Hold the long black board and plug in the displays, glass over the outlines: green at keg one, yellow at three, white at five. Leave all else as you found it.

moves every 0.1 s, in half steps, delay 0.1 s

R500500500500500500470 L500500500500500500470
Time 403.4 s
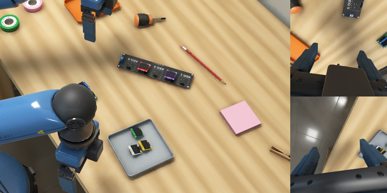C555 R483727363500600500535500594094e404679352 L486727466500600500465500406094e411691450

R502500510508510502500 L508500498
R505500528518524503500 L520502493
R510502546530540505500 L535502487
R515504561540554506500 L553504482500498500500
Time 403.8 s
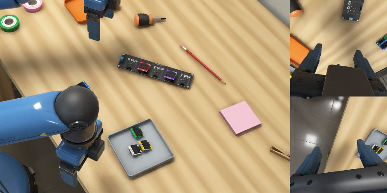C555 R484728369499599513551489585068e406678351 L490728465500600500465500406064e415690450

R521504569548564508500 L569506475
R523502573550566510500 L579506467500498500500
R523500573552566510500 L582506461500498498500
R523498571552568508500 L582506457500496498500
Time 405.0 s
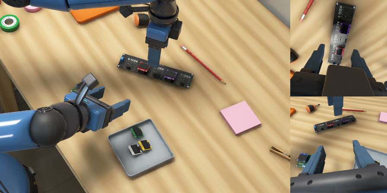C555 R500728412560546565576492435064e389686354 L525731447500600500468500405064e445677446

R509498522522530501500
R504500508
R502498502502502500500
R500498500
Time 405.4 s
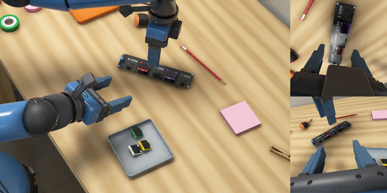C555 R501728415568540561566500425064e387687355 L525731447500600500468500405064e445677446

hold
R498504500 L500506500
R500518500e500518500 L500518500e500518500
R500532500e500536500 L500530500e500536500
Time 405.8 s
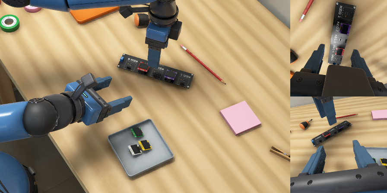C555 R501730415568540561567500425064e387688355 L525733447500600500468500405064e445679446

R500536500e498542500 L500536500e500540500
R502524500e500528500 L500526500e500528500
R500510500e500512500 L500510500e500512500
hold
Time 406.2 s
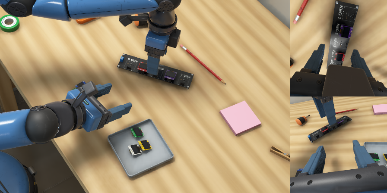C555 R502735415568540561567500425064e387695355 L525739447500600500468500405064e445685446

hold
hold
hold
L500516500
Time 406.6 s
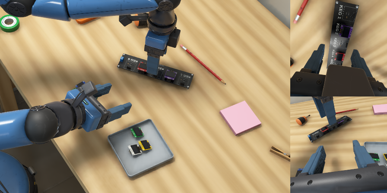C555 R501735415568540561567500425064e387694355 L525739447500600500468500405064e445685446

L498530500
R500500500 L498532500498498500500
L498530500
L500528502500500500500
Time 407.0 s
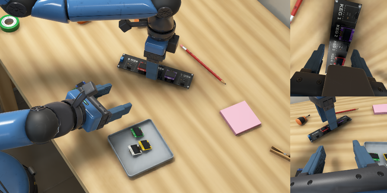C555 R501736415568540561567500425064e387694355 L524745447500600499469499405064e445685447

L500524500
L500512500
hold
hold
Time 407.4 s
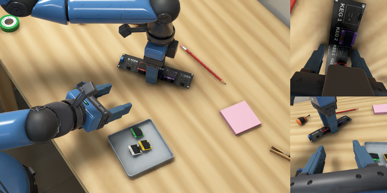C555 R501736415568540561567500425064e387694355 L525749447500600500469500405064e445685447

L500498500500500500476
hold
L500500500
hold
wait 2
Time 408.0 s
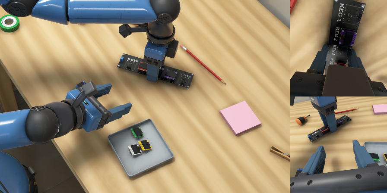C555 R501736415568540561567500425064e387694355 L525749447500600500469500405049e445685447

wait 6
L498492494500490500500
L496486488500478500500
L493490482500468500500
L491496476500460500500
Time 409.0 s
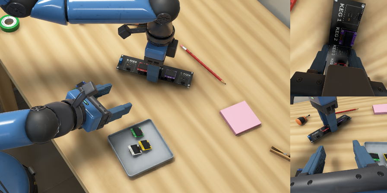C555 R501736415568540561567500425064e387694355 L524747445500600500480500402049e444685446

L489498474500456500500
L489500476500456500500
L491500476500456500500
L491498474500456500500
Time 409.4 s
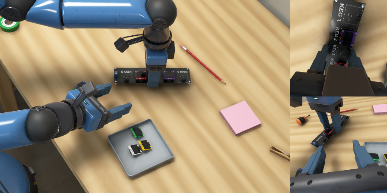C555 R501736415568540561567500425064e387694355 L522747440500600500513500401049e442687444

L491498474498456500500
L491500476498454500500
L491500476500454500500
L491500476500458500500
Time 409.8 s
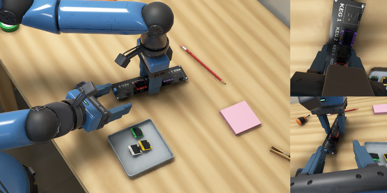C555 R501736415568540561567500425064e387694355 L520747435500600499546499411049e440688442

L491506480500466500500
L493510486500474500513
L498508492500486500500
L500502498
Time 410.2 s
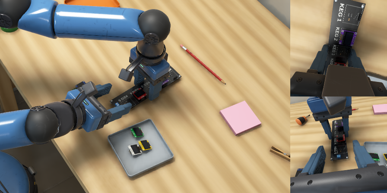C555 R501736415568540561567500425064e387694355 L518749431500600500566500425051e439688441

hold
hold
hold
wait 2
L500482500
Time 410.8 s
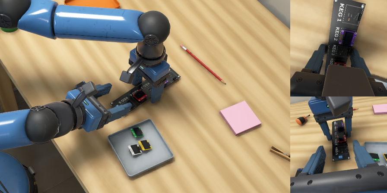C555 R501736415568540561567500425064e387694355 L519749431500600500566500425062e439688441

L498466498
L498456496500506500500
L500454492500514502468
L499470482498528502500
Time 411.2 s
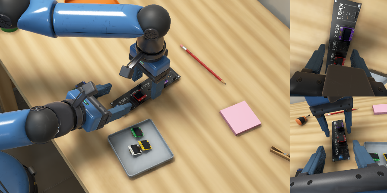C555 R501736415568540561567500425064e387694355 L518741430500600500564500423062e440688440

L499488472496544504500
L498500462496560506500
L498502458496570506500
L496502454494574506500
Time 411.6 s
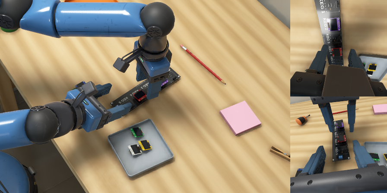C555 R501736415568540561567500425064e387694355 L518739423496600498531499405036e442686437

L494502454490574504500
L494502452490576504500
L494502454490576504500
L492502454488574504500
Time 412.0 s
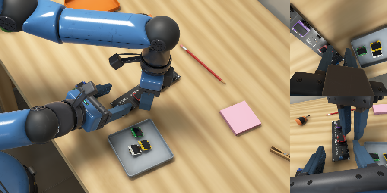C555 R501736415568540561567500425064e387694355 L517739413490599495474493404030e446683434

L492500454486574503500
L490500452486574503500
L490502454486570503500
L493502464488556500500
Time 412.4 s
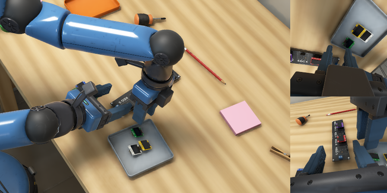C555 R501736415568540561567500425064e387694355 L515740403484598493427483434030e448680429

L493500476490540500500
L496498488494522500500
hold
L500500500
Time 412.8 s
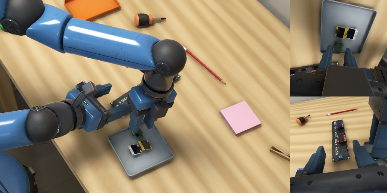C555 R501736415568540561567500425064e387694355 L514740398482598491412480456030e449679428

hold
R500502500 L500502500
R500514500 L496510500500502500500
R500526502 L494520500
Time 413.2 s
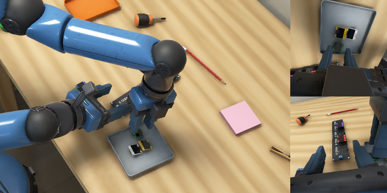C555 R501737415568540561567500425064e387694355 L514741398482598491412480457030e449680428

R498532502 L494522500
R498532502500502498500 L494522500
R500530500 L496520498
R500524500 L496514498502502502500
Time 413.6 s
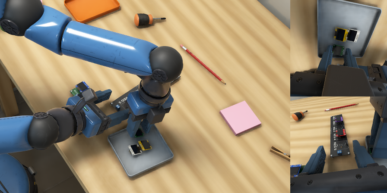C555 R501744416569540560566499425064e389693356 L513746398481598491412479457030e448680428

R500514500 L498506500
L500502500500500500500
hold
R500500500500500502476 L500504500500500500483
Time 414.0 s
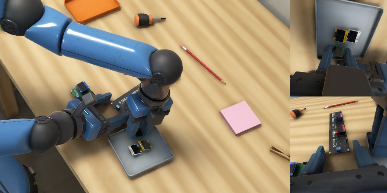C555 R501746415569540560566499425064e390693357 L513747398481598492412479457030e449680428

hold
hold
hold
hold
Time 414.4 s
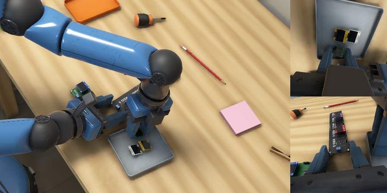C555 R501746415569540560566500425049e390693357 L513747398481598492412480457022e449680428

L498502500
hold
hold
hold
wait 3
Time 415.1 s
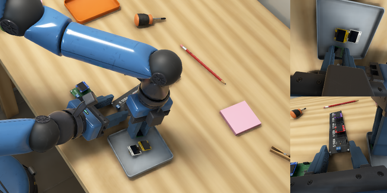C555 R501746415569540560566500425049e390693357 L513747398481598492412480457022e449680428

hold
hold
L500484502
L504464504500498500500
L510452510502488500500
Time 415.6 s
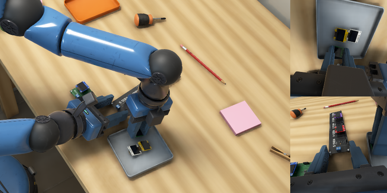C555 R501746415569540560566500425049e390693357 L513744398481598492412480457022e448680428

L515454517506478502500
L523470529510462502500
L530486541514448499500
L534496551518434499500
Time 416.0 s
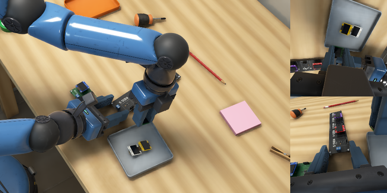C555 R501746415569540560566500425049e390693357 L517737403482598493424482437021e451678430

L538496558520426499500
L537496565520422497500
L535496567520420495500
L535494569520418493500
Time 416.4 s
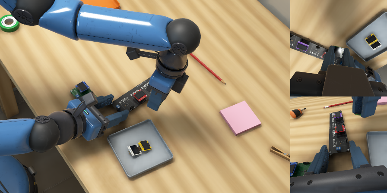C555 R501746415569540560566500425049e390693357 L525736416486599499471495405021e456675434

L533496569518420493500
L531496571518420491500
L529496571518420491500
L525506565514426489500
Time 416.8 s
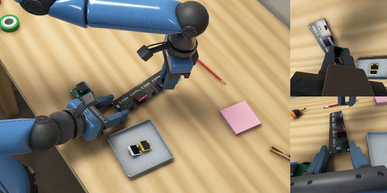C555 R501746415569540560566500425049e390693357 L532735432490599505532508406021e459672439

L520518557512436490500
L511528536508462494500
L505532514504486498500
L500522500
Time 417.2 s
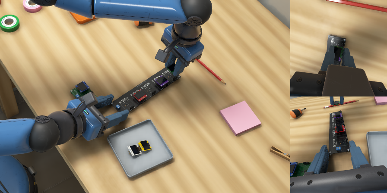C555 R501746415569540560566500425049e390693357 L536740442492599509565512425021e461670442

hold
hold
hold
L498502500498500500500
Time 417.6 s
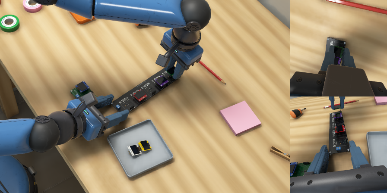C555 R501746415569540560566500425049e390693357 L536741442492599510566512426021e461670442

L498506500496500502500
hold
hold
hold
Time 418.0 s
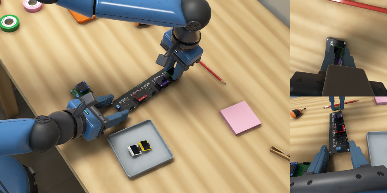C555 R501746415569540560566500425049e390693357 L536742442492599508566511425021e462669442

hold
L500502498502500502500
L500504498
L500506500
L500506500
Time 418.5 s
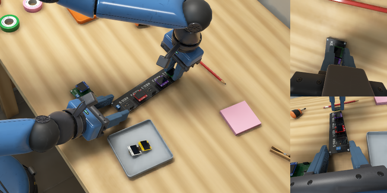C555 R501746415569540560566500425049e390693357 L536743442491599509566513426021e463668442

L500508500
L500508500
L498508500
L498508500
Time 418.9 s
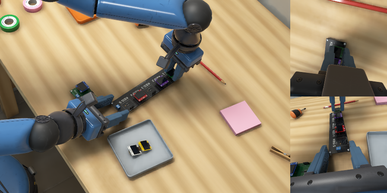C555 R501746415569540560566500425049e390693357 L536743442491599509566513426021e463668442

hold
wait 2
L498508500
L498512500
L498512500
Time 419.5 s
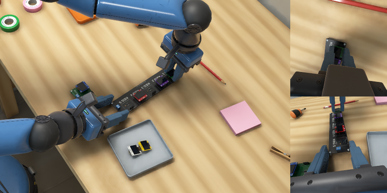C555 R501746415569540560566500425049e390693357 L536744442491599509566512426021e463668442

L498514500
hold
hold
L498506500
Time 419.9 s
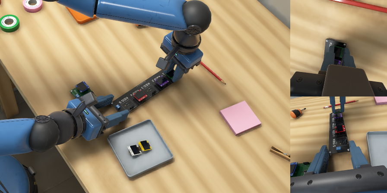C555 R501746415569540560566500425049e390693357 L536745442491599509566513426021e464667442

L498502500
L498498500
L500496500
hold
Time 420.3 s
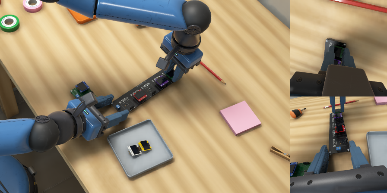C555 R501746415569540560566500425049e390693357 L536744442491599509566513426021e463668442

L500496498
hold
hold
L500500500
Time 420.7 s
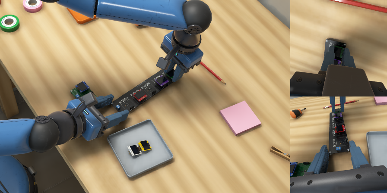C555 R501746415569540560566500425049e390693357 L536744442491599509566513426021e463668442

L500502500500500500510
L500502500500500500508
hold
hold
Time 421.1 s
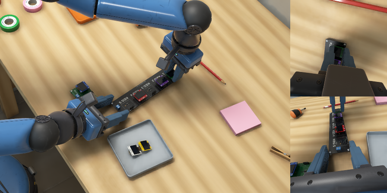C555 R501746415569540560566500425049e390693357 L536744442491599509566513426028e464668442

hold
hold
L498498500
L500482500
L502466496498502500500
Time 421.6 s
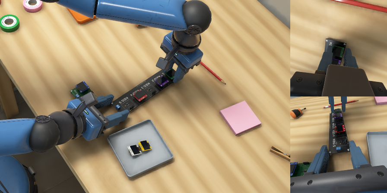C555 R501746415569540560566500425049e390693357 L536743442491599509566513426029e463668442

L501458488498512500500
L497460476496522502500
L494474462492534506500
L492490448490548508500
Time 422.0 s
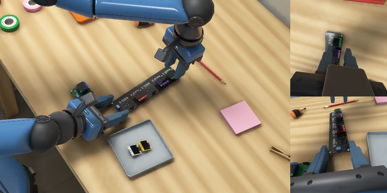C555 R501746415569540560566500425049e390693357 L535735436490599507552511415029e462670440

L487498434488562508500
L483502427484572509500
L479502425482576507500
L477502425480576505500
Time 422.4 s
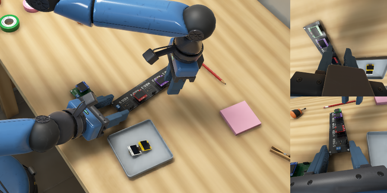C555 R501746415569540560566500425049e390693357 L532735421487599502502502400029e461669434

L475502423480576505500
L475500425480576505500
L473500427480576503500
L471502427478576501500
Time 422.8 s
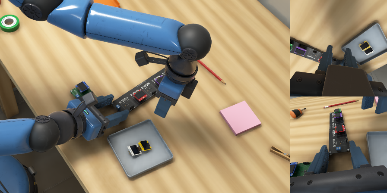C555 R501746415569540560566500425049e390693357 L526735404483598496447487416029e460670428

L467506429478574501500
L467510435480568499500
L474520457486544499500
L483528479492522500500
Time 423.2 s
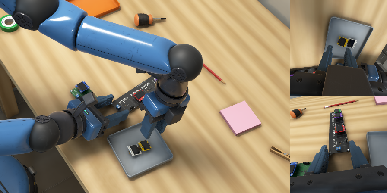C555 R501746415569540560566500425049e390693357 L520738391480598491415478453029e457671423

L492520492
hold
hold
L498510498502500498500
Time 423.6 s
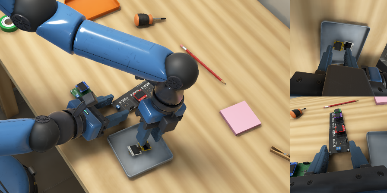C555 R501746415569540560566500425049e390693357 L519740390479597490413477456029e457671423

L496520496502500496500
L494522496502500496500
L496520498
L496516498
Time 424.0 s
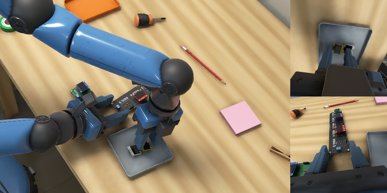C555 R501746415569540560566500425049e390693357 L517745389482598491413480456029e455672423

L498514498
L498508500
hold
hold
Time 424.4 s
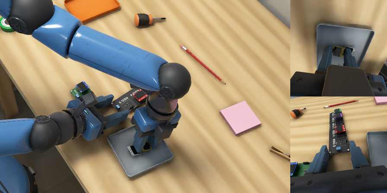C555 R501746415569540560566500425049e390693357 L517747389482598491412480456029e455672422

L500502500500500500483
hold
hold
hold
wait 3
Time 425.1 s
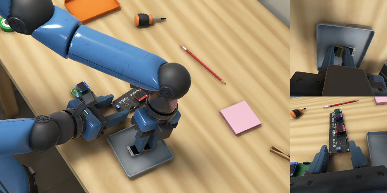C555 R501746415569540560566500425049e390693357 L517747389482598491412480456021e455672422

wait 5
L502482502
L504464504
L506454510502490500500
L507456520506478502500
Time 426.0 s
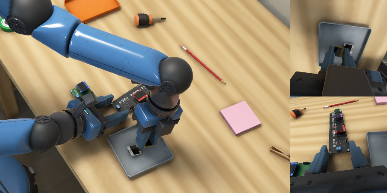C555 R501746415569540560566500425049e390693357 L518740390483598491414481453021e454674423

L507470532510464502500
L510486540514450501500
L510494550518436499500
L510496560520424499500
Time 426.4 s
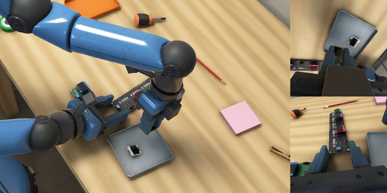C555 R501746415569540560566500425049e390693357 L520736399485599495437487423021e453675426

L509498562520420499500
L507496564518420497500
L505496562518420495500
L505498562518420493500
